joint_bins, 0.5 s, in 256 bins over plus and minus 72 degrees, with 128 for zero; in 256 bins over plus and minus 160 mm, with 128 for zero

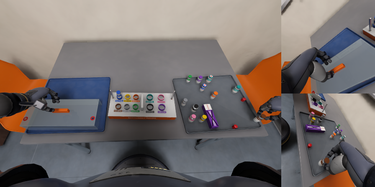R joints 95 100 -123 85 135 -52 -89, 344 -559 822, 0 0 -100, 66 75 0, 6, tips 15 31 124, 16 59 126, 6 44 68, -9 40 60, -21 39 54. L joints 24 99 -57 132 34 -38 67, 386 378 865, 0 0 -100, -100 0 0, 26, tips 15 -26 124, 24 -67 125, 7 -67 126, -10 -40 66, -21 -39 60. Torso joints 680. Base. Head -1 58. Camera 119 -1 1377, 53 0 -85, -1 -100 0

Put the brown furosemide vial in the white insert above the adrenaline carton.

118 133 146 168 99 142 172 0 128 128 128 128 128 128 128 128 125 128 129 126 128 129 126 128 128 128 128 128 128 128 69 128 128 128 128 128 128 128 128 128 128 128 128 128 128 128 128 128 128 128 128 128
